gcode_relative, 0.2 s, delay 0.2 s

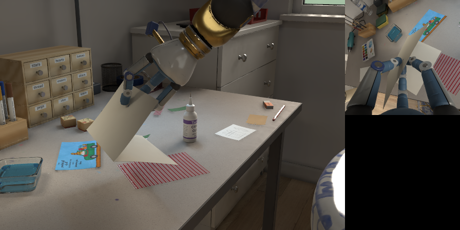R 114 -467 174, 32 -65 -69, -62 41 -67, 4, tips 0 -10 146, 8 5 147, -9 5 146. Camera 669 -46 379, -82 -48 -32, -51 86 0

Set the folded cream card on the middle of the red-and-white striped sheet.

G91 G1 X-35.1 Y5.6 Z-10.1 A0.4 B0.3 C1.3 S2.8
